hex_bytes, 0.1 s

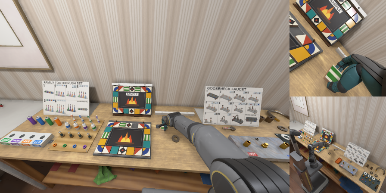R 132 533 433, 1 100 1, -1 -1 100, 39, tips 13 14 104, 18 65 105, 3 66 105. Base. Camera 616, 0 55 83, 100 0 0

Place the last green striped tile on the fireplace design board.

91A8518017EC802823B3E800800800800800800800800800800800800
